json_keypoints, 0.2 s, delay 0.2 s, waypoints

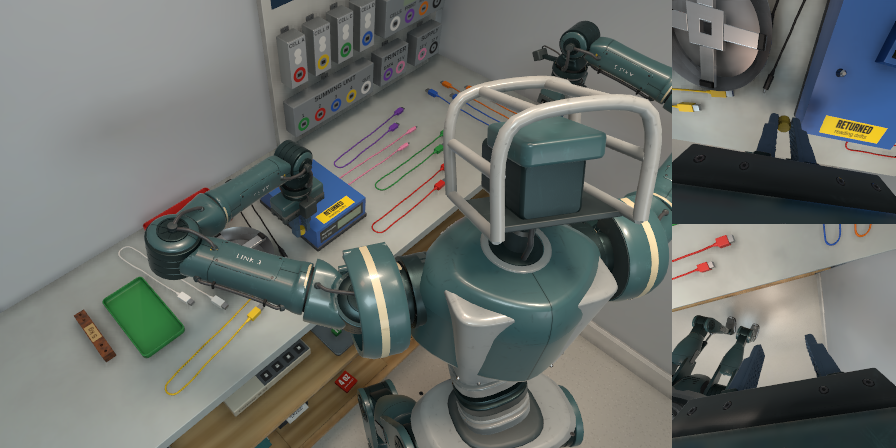R 463 -343 211, 0 0 -100, 49 -87 -1, 58. L 388 273 97, 0 0 -100, 49 -87 0, 17. Base. Camera -384 357 1003, 64 -14 -76, -23 -97 -2
{"right": {"points": [462.9, -343.2, 331.1, 443.5, -308.9, 211.4, 481.5, -376.6, 210.9]}, "left": {"points": [387.6, 273.7, 216.7, 397.1, 257.4, 96.8, 379.0, 289.5, 96.7]}, "base": [0.0, 0.0, 0.000]}

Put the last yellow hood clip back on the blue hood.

{"right": {"points": [462.4, -342.6, 332.0, 443.0, -308.1, 212.2, 481.0, -375.9, 211.7]}, "left": {"points": [467.3, 264.6, 241.7, 473.1, 255.7, 121.8, 463.3, 273.2, 121.7]}, "base": [-0.2, 0.0, 0.000]}
